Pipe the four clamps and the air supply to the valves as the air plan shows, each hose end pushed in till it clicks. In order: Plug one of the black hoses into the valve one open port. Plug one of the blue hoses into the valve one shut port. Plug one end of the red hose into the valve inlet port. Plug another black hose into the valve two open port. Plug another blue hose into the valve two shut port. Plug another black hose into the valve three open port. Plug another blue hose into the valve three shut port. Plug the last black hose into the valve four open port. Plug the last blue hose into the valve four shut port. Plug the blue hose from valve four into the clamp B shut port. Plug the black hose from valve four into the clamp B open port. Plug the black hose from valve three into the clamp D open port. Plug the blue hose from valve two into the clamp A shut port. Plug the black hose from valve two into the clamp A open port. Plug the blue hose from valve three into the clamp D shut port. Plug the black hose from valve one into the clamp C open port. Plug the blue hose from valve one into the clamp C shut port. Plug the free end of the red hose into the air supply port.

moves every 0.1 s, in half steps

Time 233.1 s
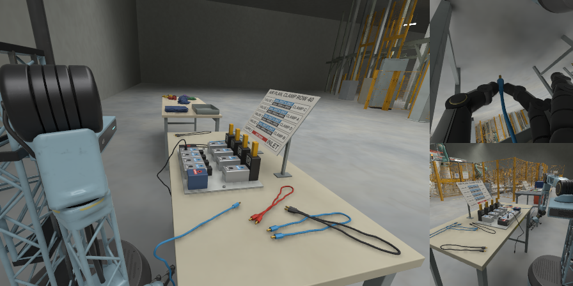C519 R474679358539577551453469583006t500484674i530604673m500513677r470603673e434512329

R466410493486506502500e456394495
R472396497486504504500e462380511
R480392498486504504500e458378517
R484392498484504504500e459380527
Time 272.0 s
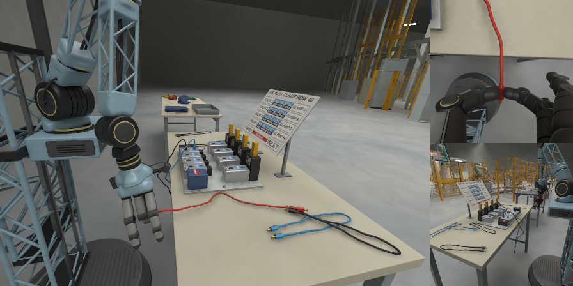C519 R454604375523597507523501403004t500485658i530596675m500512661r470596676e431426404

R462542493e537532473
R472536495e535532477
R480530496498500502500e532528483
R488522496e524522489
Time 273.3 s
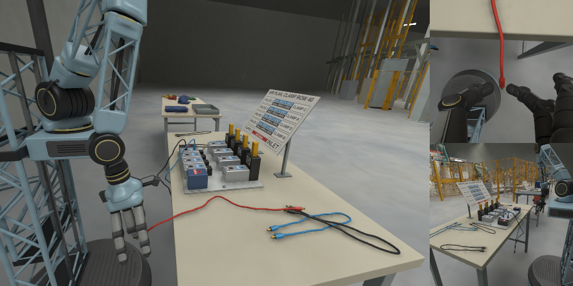C519 R446614373523597506523501403050t500461679i530610669m500534681r470610669e441436398

Rt500435503i500516489m500563506r500516489
Ri500511491m500541494r500511491
Rm500521495
Ri500503497r500503497
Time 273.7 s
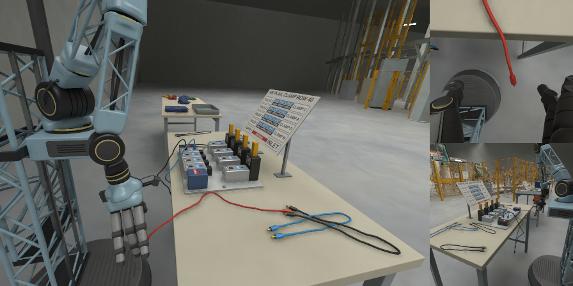C519 R446614373523597506523501403152t500410677i530622660m500589679r470622660e441436398

Rm500504499
Rt500498499i500504496r500504496
hold
R500500500500498500500t500501500i500503497m500498500r500503497
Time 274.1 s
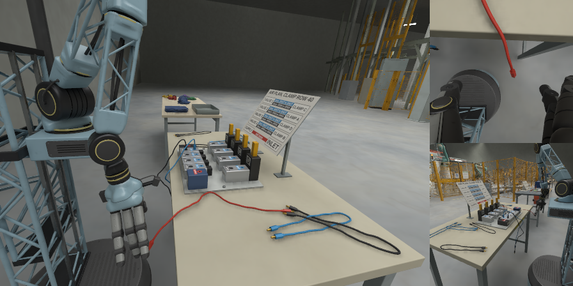C519 R446614373523597506523501403152t500408676i530622660m500590678r470622660e441436398

R500496500502490502500t500505500m500495500
R502490500502478504500t500508500i500503497m500492500
R500480498498464504500t500510499m500491499
R500474500494448502500t500510499m500490499
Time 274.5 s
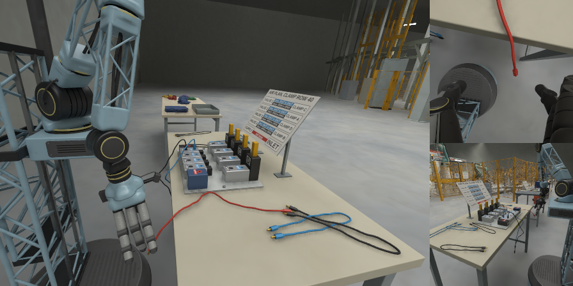C519 R446612373520598510539502408141t500417676i530621660m500581679r470621660e438433398

R502466500488436498500t500509500m500490500
R500464500486426496500t500507500m500490500
R500462500486422496500t500506500m500490500
R500462500486422496500t500506500m500489500
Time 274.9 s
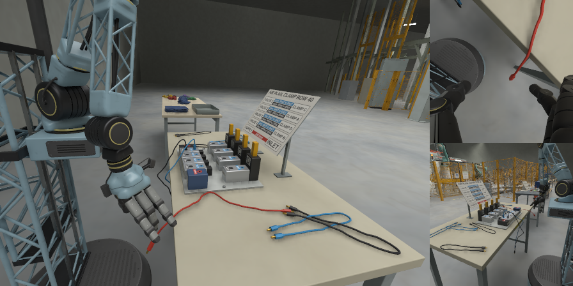C519 R446603373516598509584491447117t500427676i530621661m500567678r470621660e431427403

R500462500484424494500t500507500m500489500
R500460500484424494500t500508500m500489500
R500460500486424494500t500508500m500489500
R502464502486424494500t500508500m500489500
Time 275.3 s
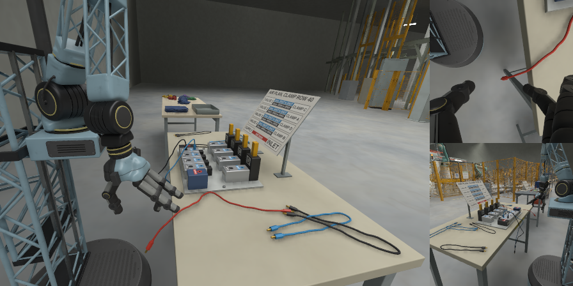C519 R446595373516598507599484504095t500435676i530621661m500553678r470621660e420420407

R502474500486424496500t500509500m500489500
R502486502488422500500t500509500m500488500e488492512
R506502504490422504500t500509500m500488500e510504506
R508516504492422506500t500509500m500488500
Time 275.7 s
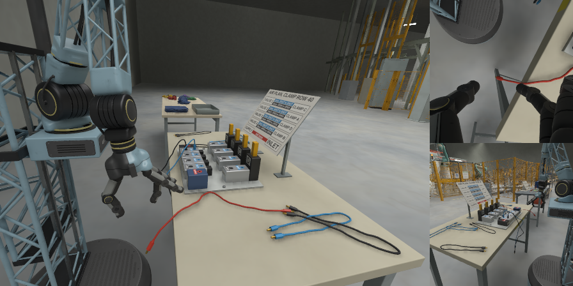C519 R447592374513599507583486554074t500444676i530621661m500541678r470621660e417417408

R508528504496422506500t500509500m500489500
R510534506502424508500t500510500m500489500e550530481
R510538506506424510500t500511500m500494500e558536483
R510538508508422512500t500511500m500494500
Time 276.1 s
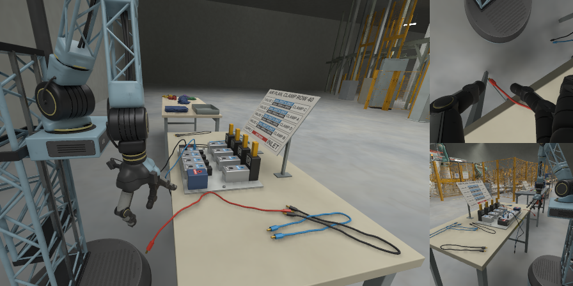C519 R449600375499599512533489594049t500456676i530621661m500528678r470621660e426423404

R510538506512422512500t500512500m500495500
R510538504514424514500t500512500
R510534506514432516500t500512500
R510528506512442518500t500504499m500494498r500503497e550540491
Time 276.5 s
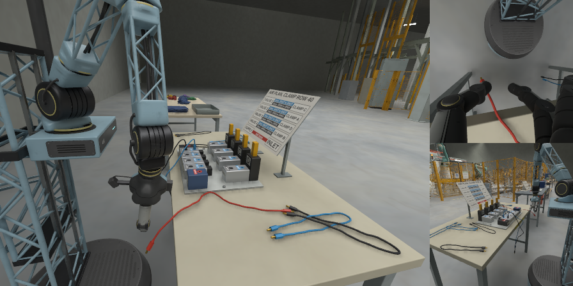C519 R451608376481597517481479596031t500469676i530621661m500523678r470621660e438433401

R506520506504456516500t500513495i500501499m500480492r500500499
R504514502496470514500t500503499i500504496m500501500r500504497
R504506504496484508500t500505499i500504497m500498500r500504496
Rt500499502i500505496m500511504r500505496
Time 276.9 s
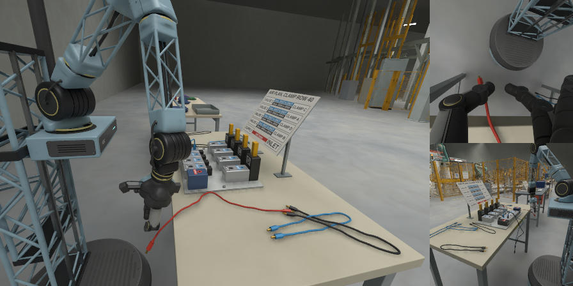C519 R451610377470595512464477590018t500475674i530622660m500517676r470620661e446438403

Ri500504496r500505496
hold
Ri500502498
Ri500505496
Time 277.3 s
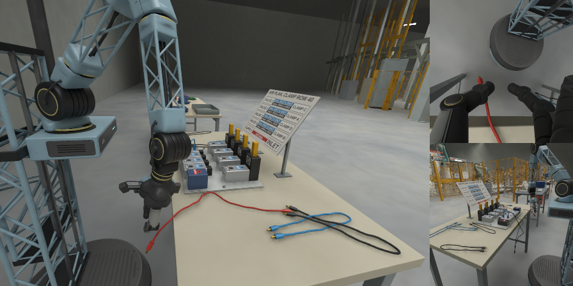C519 R451610377470595512464477591026t500474676i530622660m500523678r470624657e446438404

R498502498496502498500
R498504496488504496500i500502498
R496508494478508493500
R494512488468512487500
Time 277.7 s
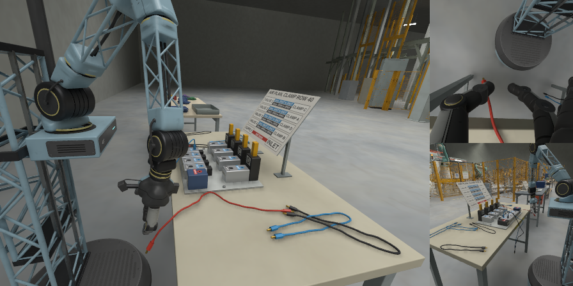C519 R451611376473596505467486593026t500474676i530625657m500523678r470625657e447437408

R492516484462514481500
R494518484457516477500
R500520486461514479500
R508522488472510485500
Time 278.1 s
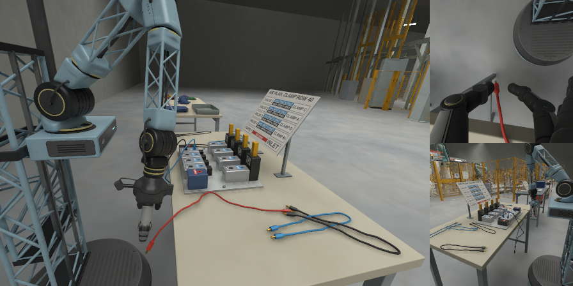C519 R451616371487597478479519596026t500474676i530625657m500523678r470625657e451439422

R516524490482504490500
R522526491
R524522497496500498500
R518516498
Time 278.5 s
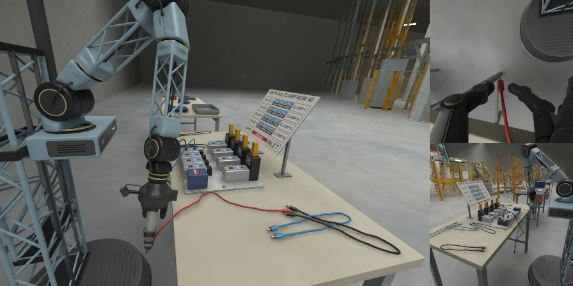C519 R455621370490596473481525595026t500474676i530625657m500523678r470625657e458446427

R510510500
hold
hold
hold
R500506500
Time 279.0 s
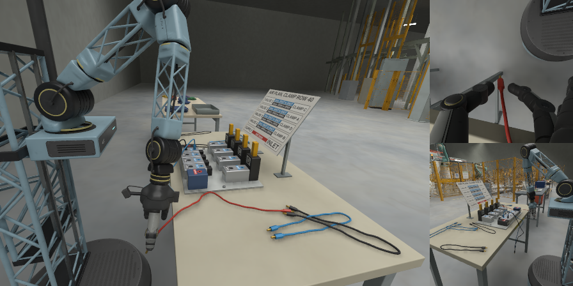C519 R456622370490596472481526595026t500474676i530625657m500523678r470625657e459447428

R502510500
R502508500
hold
hold
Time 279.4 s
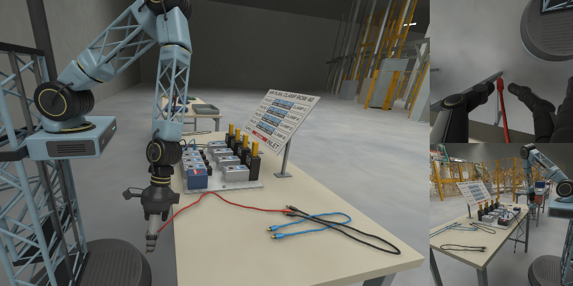C519 R456623370490596472481526595026t500474676i530625657m500523678r470625657e460448427

R500502498
R502506496
hold
hold
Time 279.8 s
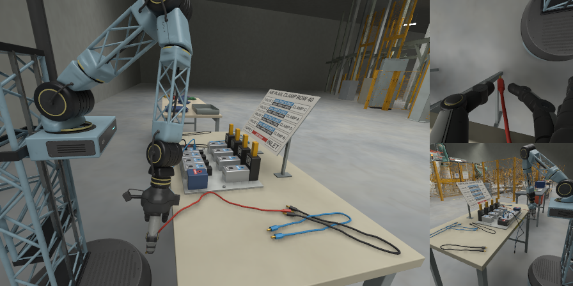C519 R457624369490596472481526595026t500474676i530625657m500523678r470625657e461449426

hold
Rt500502500m500498500
Rt500505500m500495500
Rm500495500
Rt500505500m500495500
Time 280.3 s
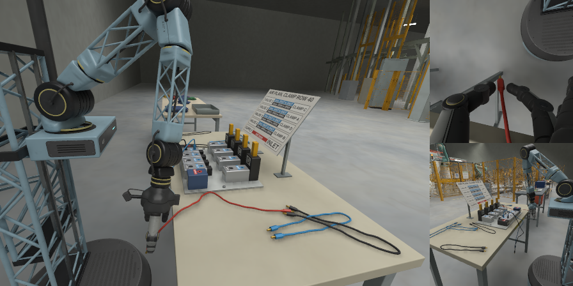C519 R457624369490596472481526595020t500477676i530625657m500520678r470625657e461449426

Rt500505500m500495500
Rt500505500m500495500
Rt500505500m500495500
Rt500505498i500499501m500492497r500499501
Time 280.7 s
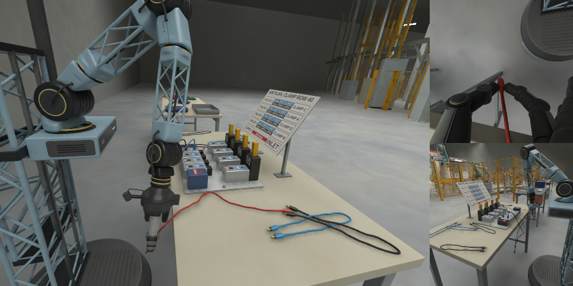C519 R457624369490596472481526595011t500482676i530625657m500516679r470625657e461449426

Rt500516492i500494505m500473486r500496504
Rt500527485i500493506m500458473r500493506
Rt500530483i500492506m500454469r500491507
Rt500530484i500492506r500491507
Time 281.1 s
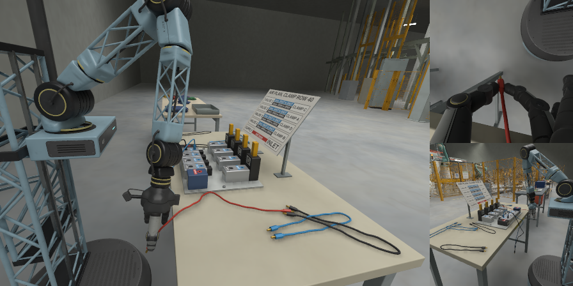C519 R457624369490596472481526595006t500484675i530618663m500513677r470616664e461449426

Ri500492506r500494504
Ri500492505r500497502
Ri500492505
Ri500492505
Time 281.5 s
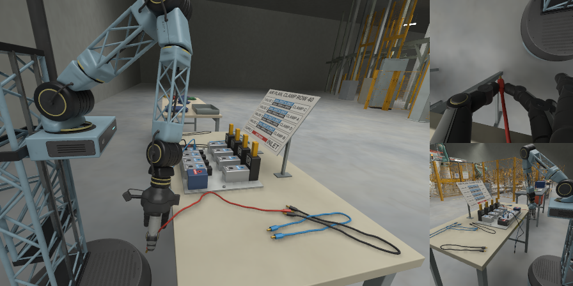C519 R457624369490596472481526595006t500485675i530608669m500513677r470606672e461449426

Ri500492505
Ri500492505r500502498
hold
hold
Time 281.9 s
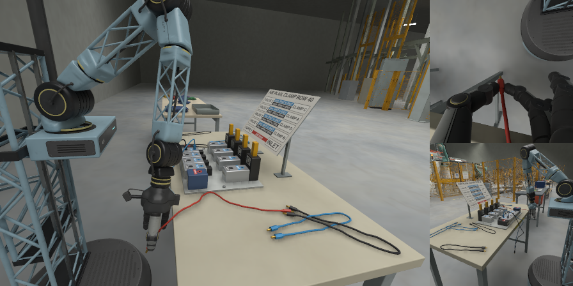C519 R457624369490596472481526595006t500485675i530599675m500513677r470603673e461449426

R498494500
R496484500
R494468498
R494452496502500500500
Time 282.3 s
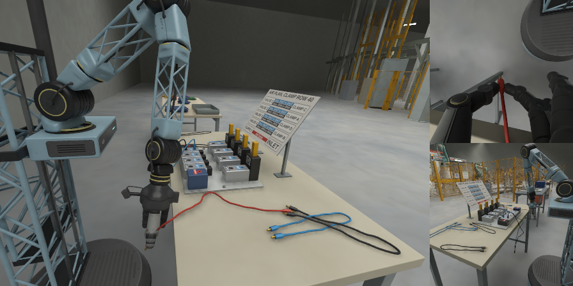C519 R456622369490596472481526595006t500485675i530598676m500513677r470602674e458446427

R494428496504500500500
R498408496508502500500e420424512
R504392500508502498500e406418518
R514384502508500498500e401422526
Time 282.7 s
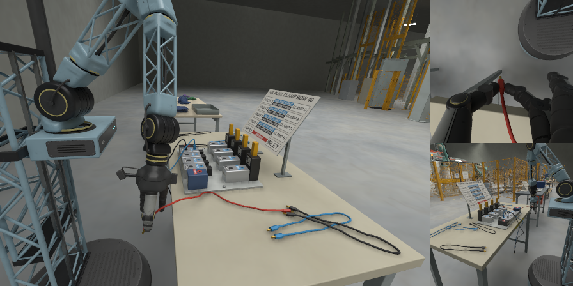C519 R456602369491597477481521596006t500485675i530598676m500513677r470601674e441430430

R524378503506500498500e399430532
R534376507506500498500e399440532
R544376509504500498500e405450530
R550376511502500498500e412460522
